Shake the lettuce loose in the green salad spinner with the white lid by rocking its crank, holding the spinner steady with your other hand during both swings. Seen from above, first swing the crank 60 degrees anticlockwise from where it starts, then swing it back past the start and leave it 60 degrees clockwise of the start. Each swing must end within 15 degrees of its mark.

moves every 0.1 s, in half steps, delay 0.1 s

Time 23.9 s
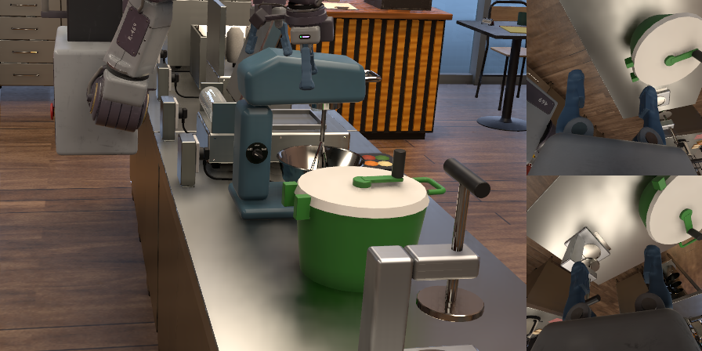C518 R523579619511599509510490599072e460539631 L506587718503600492592494462072e449543743

hold
B500500497
B501501487
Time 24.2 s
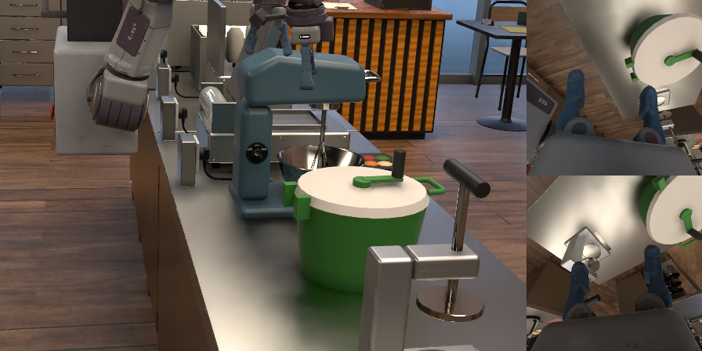C518 R523579619511599509511490599072e460539631 L506587718503600492592494462072e449543743

B502502475
B503502462
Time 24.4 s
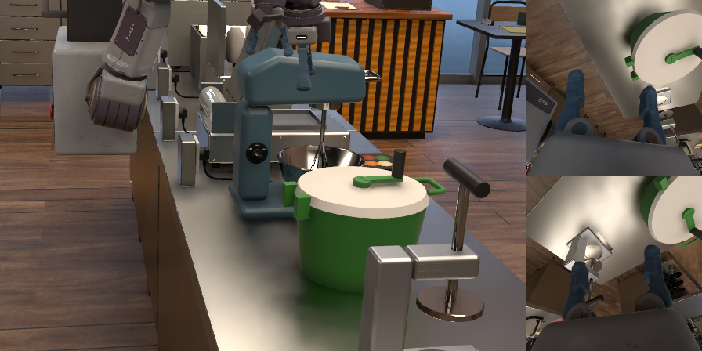C518 R520579616512599508514490598072e458539630 L507587715503600492591494459072e451543742

B504503452
B505504442
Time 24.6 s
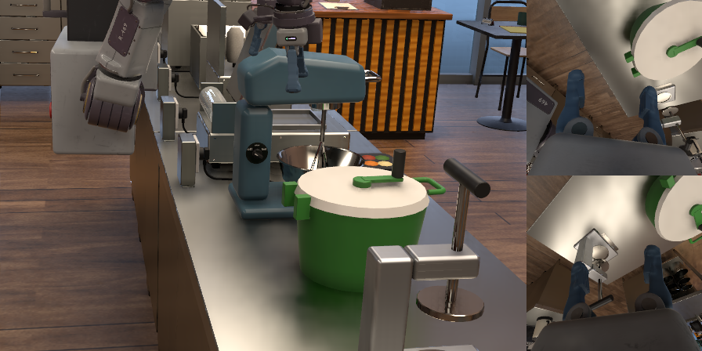C518 R517579611512599508519490598072e456539629 L509587711502600492589494454072e453543742

B506504434
B506504428
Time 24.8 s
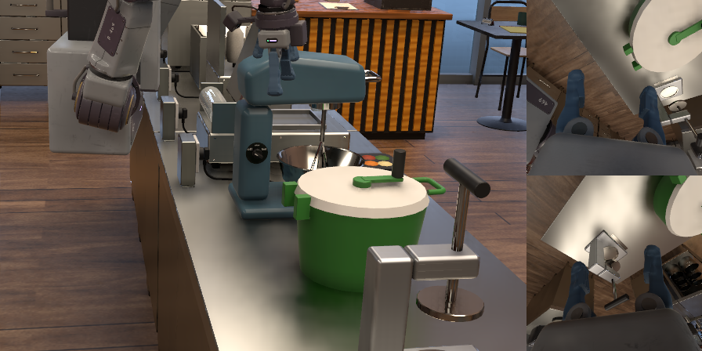C518 R509579604513599507528490595072e451539627 L511587703501600492584494446072e457543739

B506504425
B506504424
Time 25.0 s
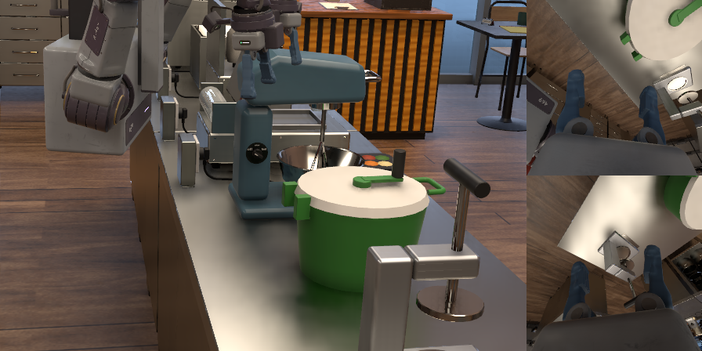C518 R499579595514599505539490592072e444539625 L512587694500600491578494437072e463543736

B507505425
B506505427
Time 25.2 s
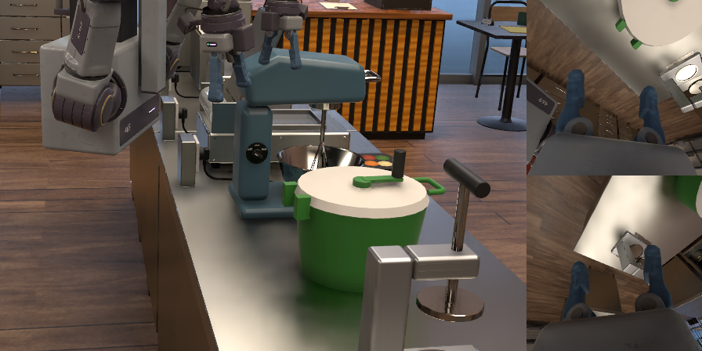C518 R488579587514599504549490587072e437539624 L512587684499600491570494429072e468543731

B506504432
B505503439
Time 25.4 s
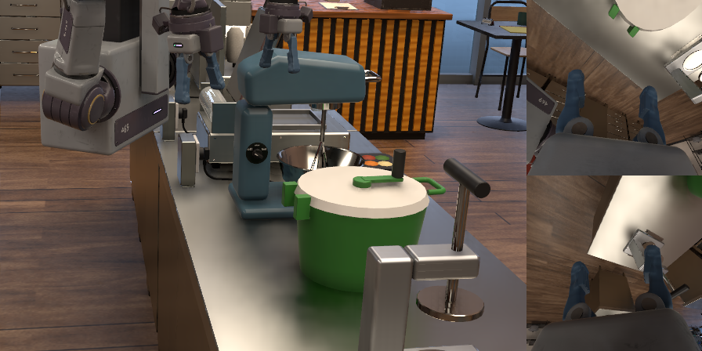C518 R477579582515599502558490581072e429539624 L511587675499600492561494421072e473543727

B504503448
B503503458
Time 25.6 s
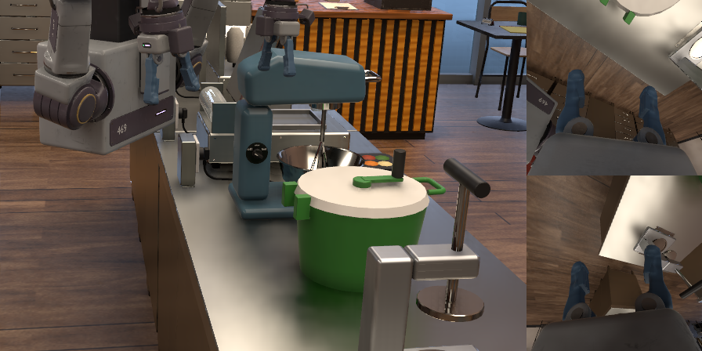C518 R467579577515599501565490575072e423539624 L510587668498600492554494416072e476543722

B503502470
B502501482
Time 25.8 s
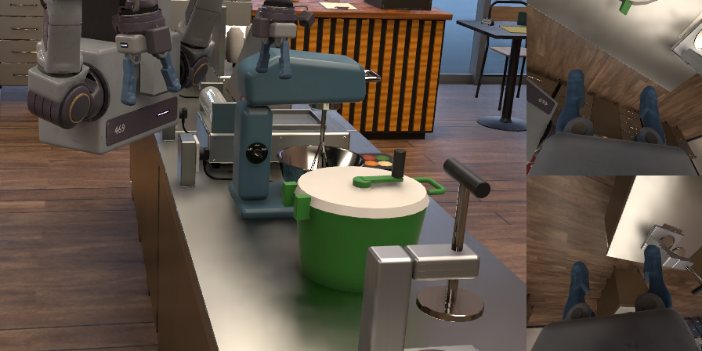C518 R460579576515599500569490571072e419539624 L508587663497600492549494413072e478543719

hold
hold
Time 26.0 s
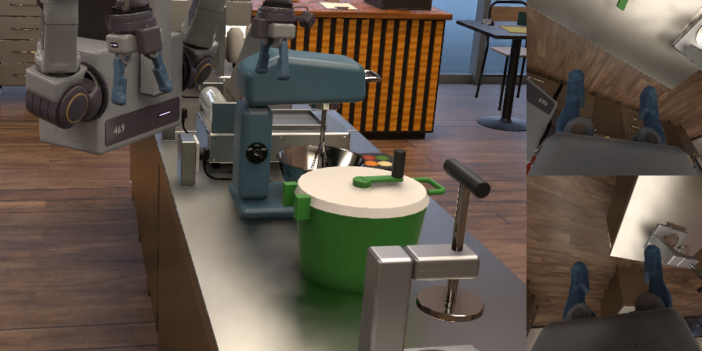C518 R458579575515599500571490570072e417539624 L508587661497600492547494412072e479543718

hold
hold
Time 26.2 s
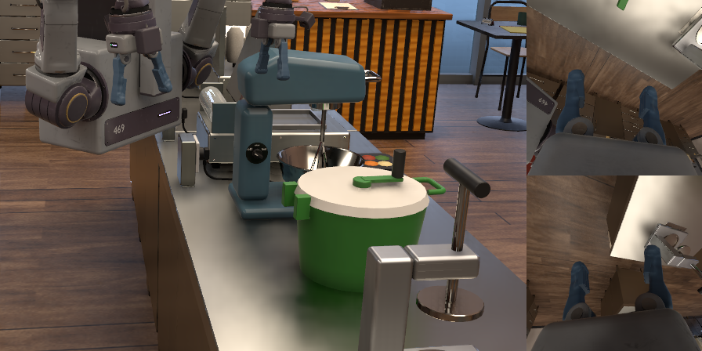C518 R458579575514599500571490570072e417539624 L508587662497600492547494412072e479543718

hold
E503500
E518499
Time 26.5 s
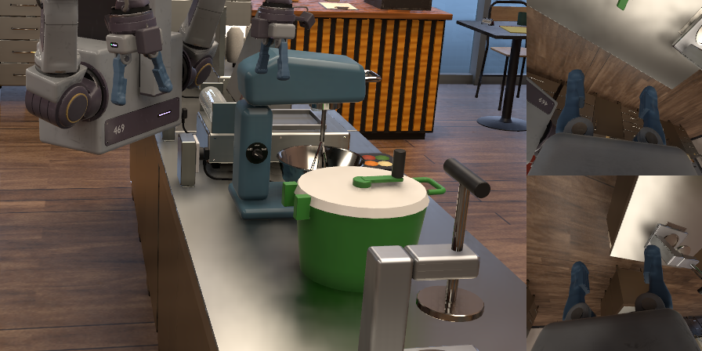C518 R458579575514599500571490570072e417539624 L508587662497600492547494412072e479543718

E545496
E577494
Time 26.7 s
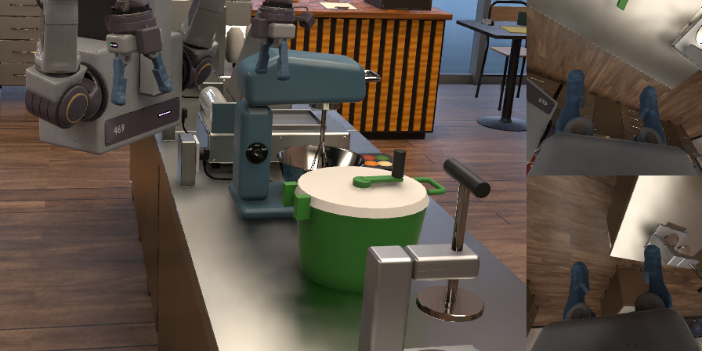C518 R458579575514599500571490570072e417539624 L508587661497600492547494412072e479543718

E607491
E631490
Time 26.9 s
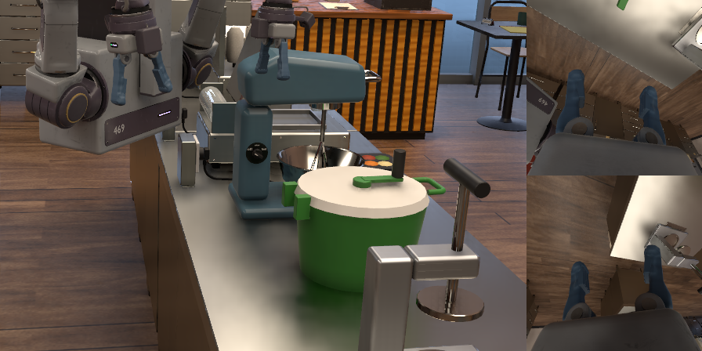C518 R458579575514599500571490570072e417539624 L508587661497600492547494412072e479543718

E648489
E654488
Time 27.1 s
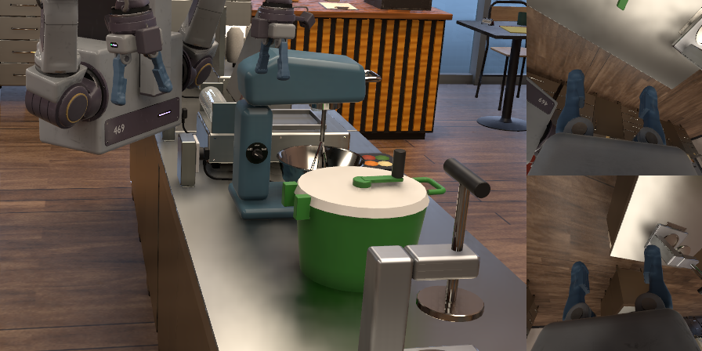C518 R458579575514599500571490570072e417539624 L508587661497600492547494412072e479543718

E651488
E638489
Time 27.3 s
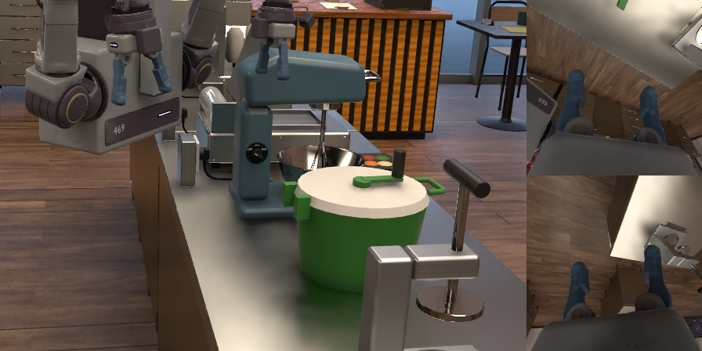C518 R458579575514599500571490570072e417539624 L508587661497600492547494412072e479543718

E616491
E587493
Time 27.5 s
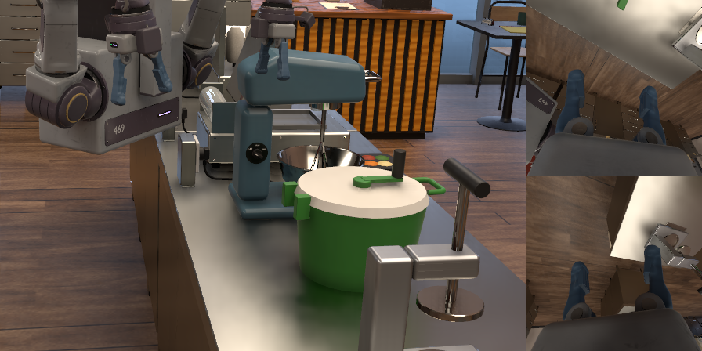C518 R458579575514599500571490570072e417539624 L508587661497600492547494412072e479543718

E552496
hold
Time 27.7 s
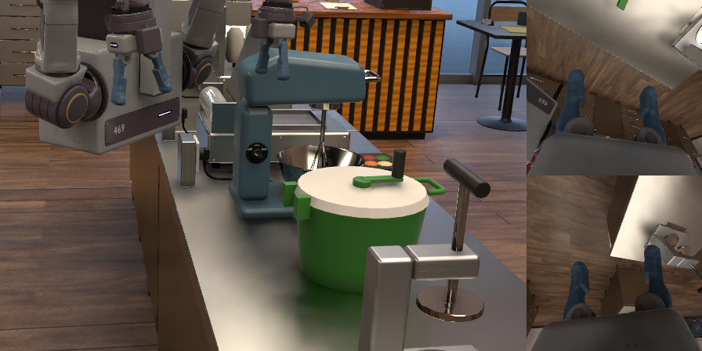C518 R458579575514599500571490570072e417539624 L508587661497600492547494412072e479543718

hold
hold
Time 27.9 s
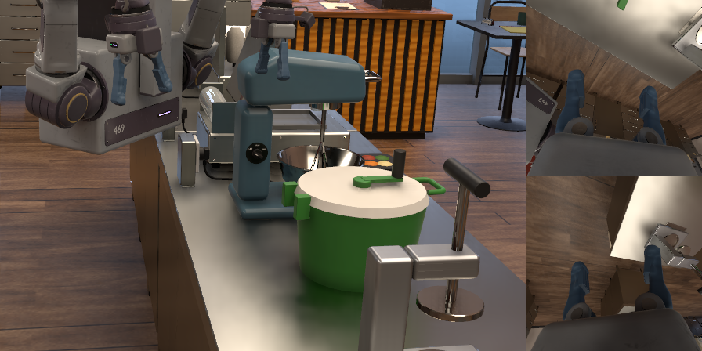C518 R458579575514599500571490570072e417539624 L508587661497600492547494412072e479543718

hold
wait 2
R516518509502506498476 L516506503500502498476
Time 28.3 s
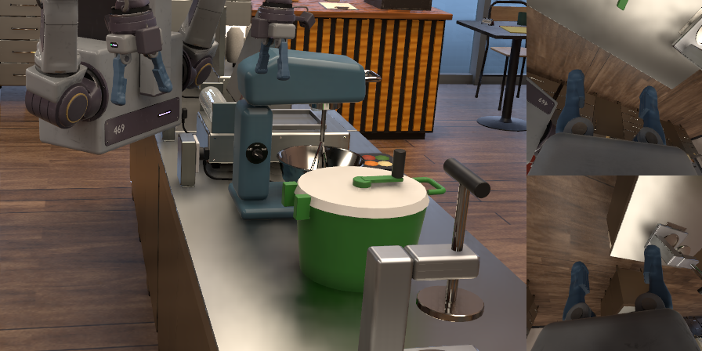C518 R458579575514599500571490570072e417539624 L508587661497600492547494412072e479543718

R531540517504512496500 L532512505498504494500
R553566532506522492500 L556522511499508488500
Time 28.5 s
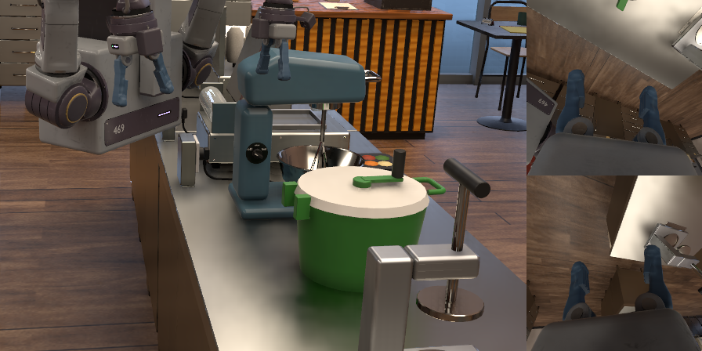C518 R459581575515599500572489569070e418539625 L509587662498600492547494412070e480543718

R568584543508530490500 L569528515499512484500
R578594552511534488500 L579534520499514482500
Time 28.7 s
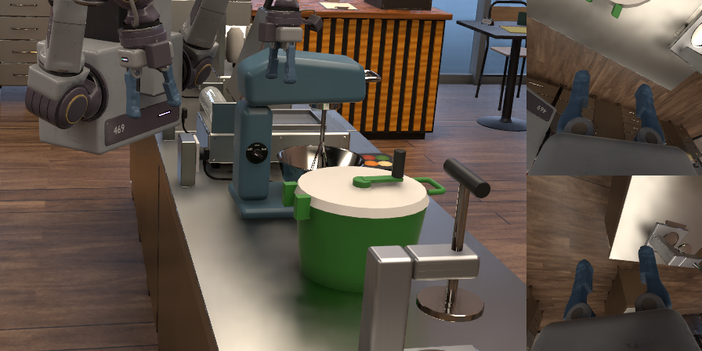C518 R464586578517599501576486564055e422538628 L514589662501600491545492411055e482544718

R581598556513538487500 L583536522499514482500
R581600562513540487500 L583538524497514480500
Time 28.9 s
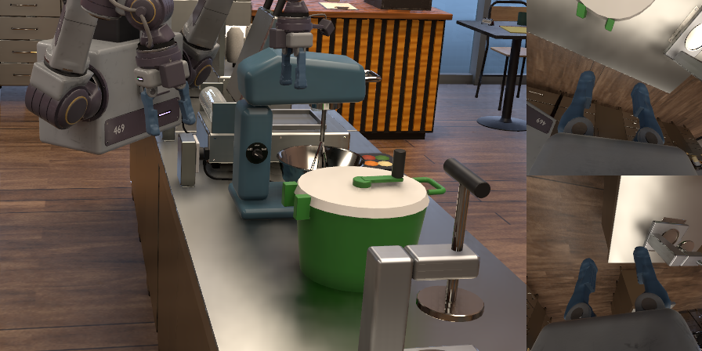C518 R470594582520598502581482556048e428539632 L520592664505599491540490409048e484544720

R579598568515542487500 L583538526497514478500
R577596574517542487500 L581538530499516476500
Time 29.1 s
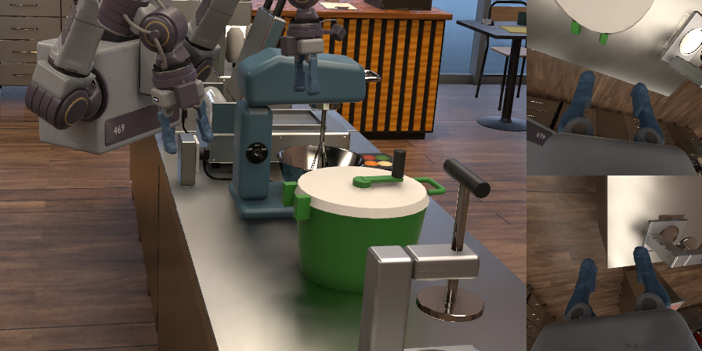C518 R477602587524597504586477545048e434540636 L527595666510599490536487408048e488545722

R576594578519544485500 L579540532499516474500
R574590584521546485500 L576542536499518474500
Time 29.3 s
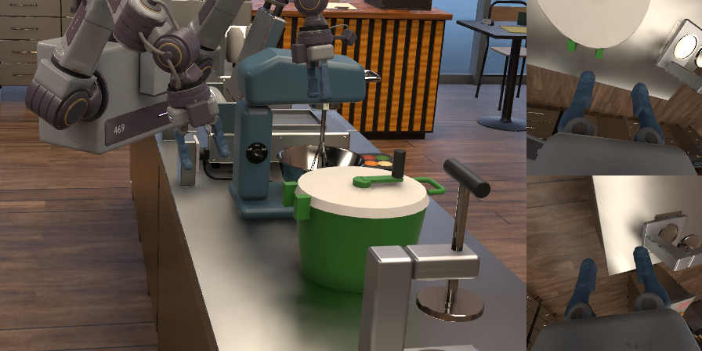C518 R485612595529596506591471530048e440542641 L535599669517598489530484406048e492546726

R572586589523548485500e531514529 L576542540501518474500
R570584595527550485500e515508519 L574542542501520472500
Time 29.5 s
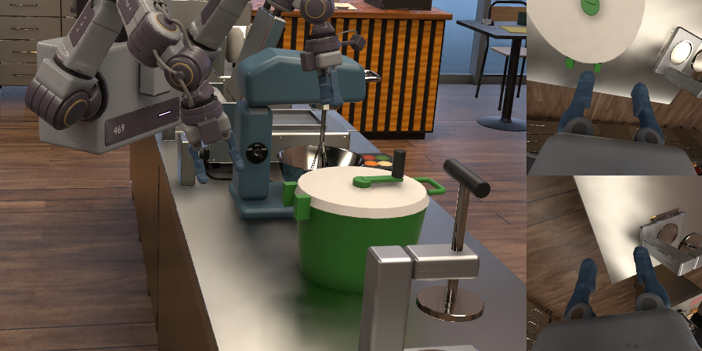C518 R490618600533594507592467520048e442543642 L540602671522597488525483405048e494546727

R565580601529552485500e504502504 L570544543503520470500
R563574607531554483500e498500496 L566546547503520468500
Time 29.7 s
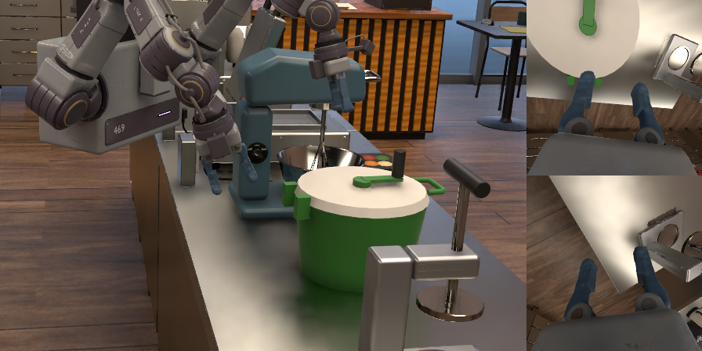C518 R495625608537592509593462504048e444544644 L546605675529595488518482403048e496546730

R559568613535556484500e497500484 L564548549504520466500
R557560619539558484500e505504482 L560548551506522466500
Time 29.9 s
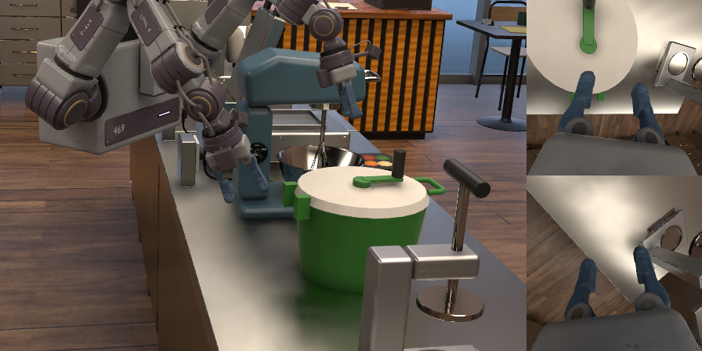C518 R500631616543590510590459486048e444544644 L551609679536592487511482402048e498547734

R552554623543560484500e511510482 L556548551508522464500
R550548626547562484500e521516485 L552548550510522464500
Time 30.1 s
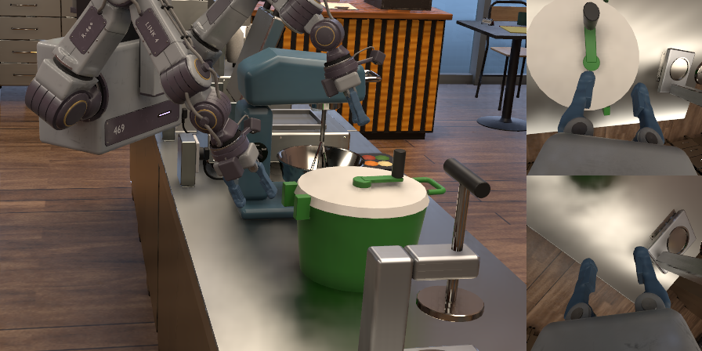C518 R505636626548587513584458467048e444544642 L556613683544589486504483402048e500548737

R546544630553564484500e528522491 L548548548510520464500
R544538632561566485500e535528486 L546548544510520464500
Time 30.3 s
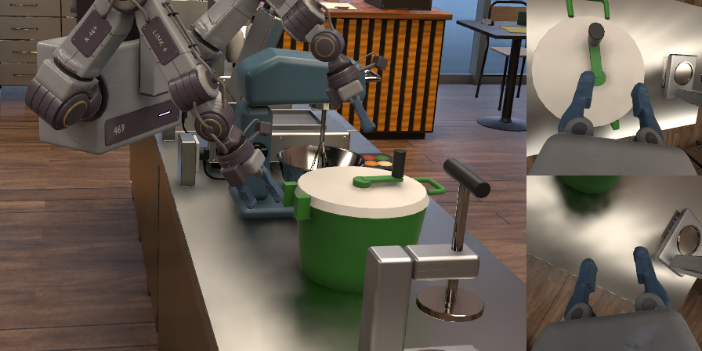C518 R510642638556582515572461443048e447546641 L561618688553583485494486401048e503549741

R542532630565566485500e540534492 L542546540510520462500
R537524616565562485500 L536542534512518465500
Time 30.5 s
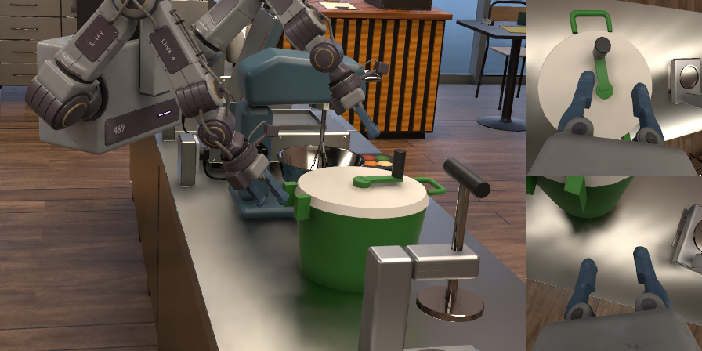C518 R513645649562576518558471424048e450549640 L565622691561578484487490401048e504550743

R531518598561554487500 L531538525511516469500
R524514575553544490500 L525530519509512474500
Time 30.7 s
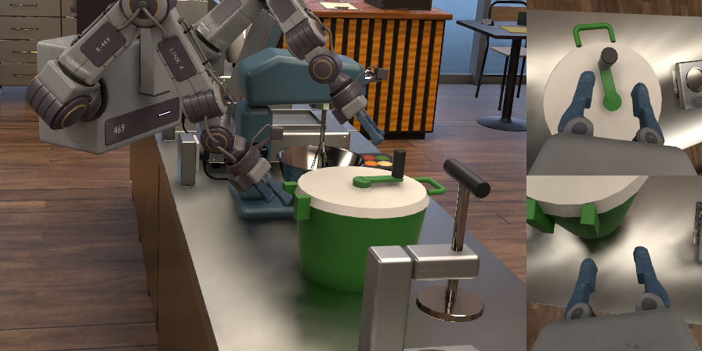C518 R515646656566572519547480414048e452551640 L567625693566574484483494402048e505551743

R520510553542532492500e527530487 L519524513507508480500
R514504533528520495500e517522485
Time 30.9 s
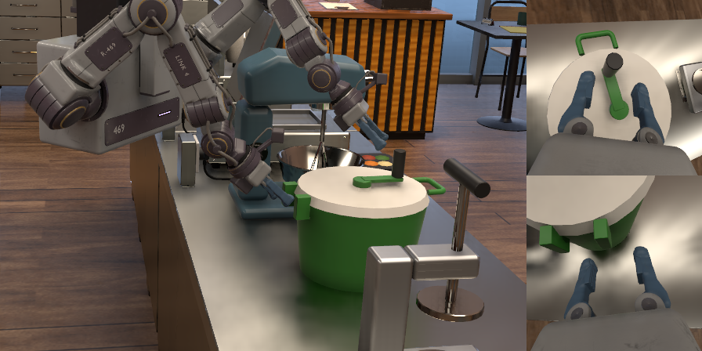C518 R517648662571568521536492407048e455553641 L569627695570569484479498402048e506552743

Re509512486 L506508502502502494500
R504498506506504498500
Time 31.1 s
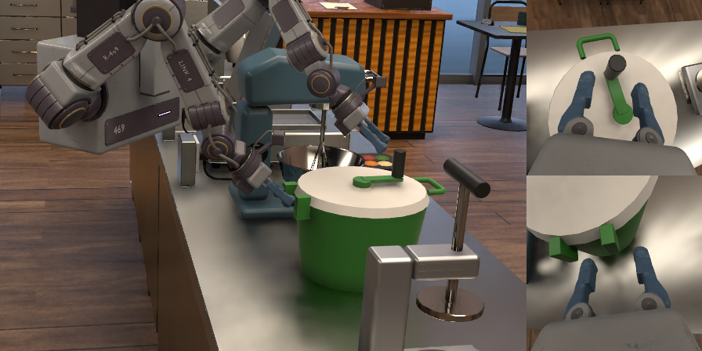C518 R518648664573565522530499405048e457555639 L570628695572567484478500402048e507553743

hold
R500500500
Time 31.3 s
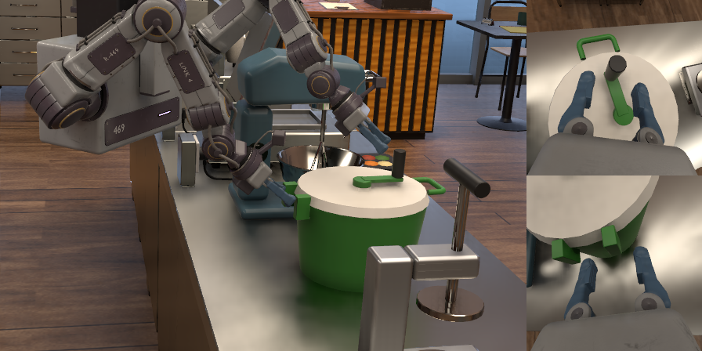C518 R519648665573564523529500404048e457556639 L570629695572567484478500402048e507553742

hold
R506504502 L508506498
R518510507e512514499 L524516495
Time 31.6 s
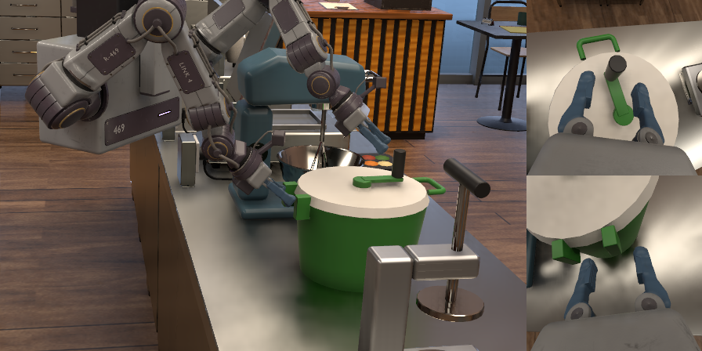C518 R519648665573564523529500404048e457556639 L570629695572567484478500402048e507553742

R528518511e519528489 L538528494
R535524514e525536487 L549536490500502500500
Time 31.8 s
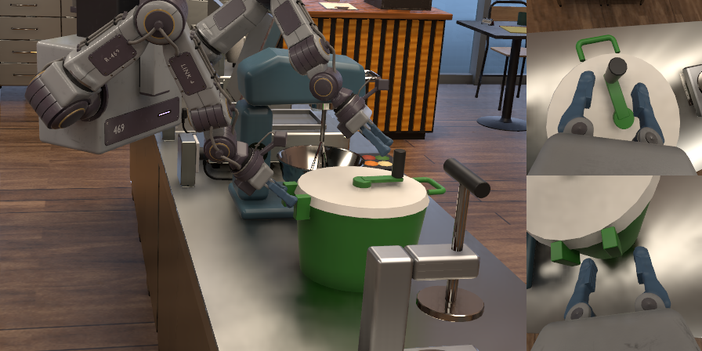C518 R520649665573564523529500404048e458557639 L572630695572567484478500402048e508554742

R533526512500500500486e524536491 L547538490500502500488
R528524509 L540534492
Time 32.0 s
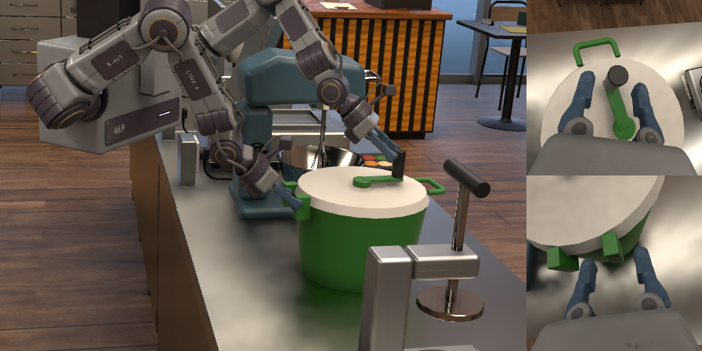C518 R523651666573564523529500404048e460560638 L576633694572567484478500403048e510556740

R520518507 L528526493
hold
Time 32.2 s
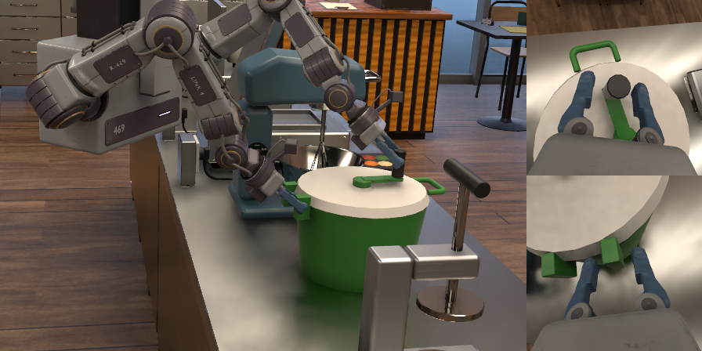C518 R526653667573564523529500404035e462563638 L580636693572567483477500403043e513560738

hold
hold
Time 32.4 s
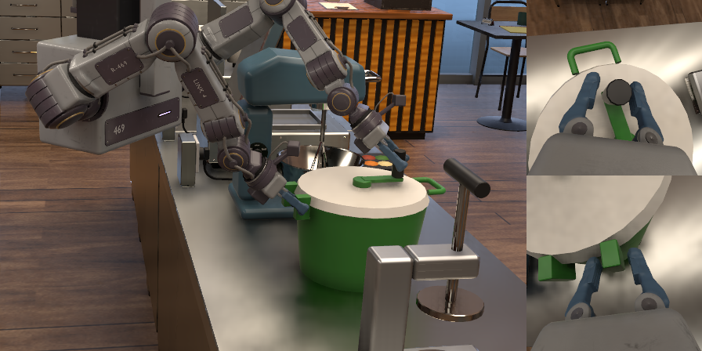C518 R526654667573564523529500404034e463564638 L581637693572567483477500403036e513561738

R502500500500502500466 L500500500500500500464
hold
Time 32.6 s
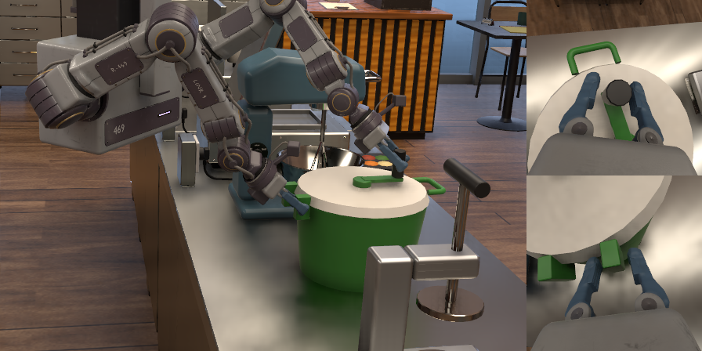C518 R526654667573564522529500404034e463564638 L581637693572567483477500403034e513561738

hold
R500500500500500500500
